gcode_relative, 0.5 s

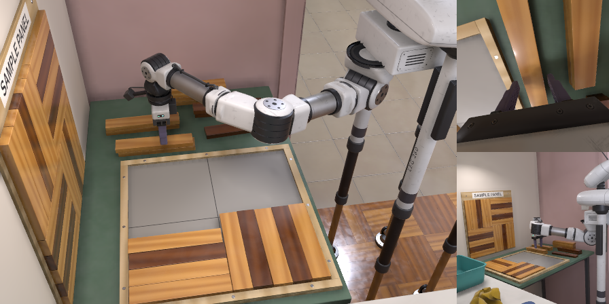R 789 -140 58, 0 0 -100, -13 -99 0, 57. Base. Camera 904 984 977, -20 -72 -67, -96 27 0

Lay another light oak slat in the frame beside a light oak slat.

G91 G1 X-1.7 Y1.1 Z-14.4 A-0.5 B0.2 C0.5 S57.4
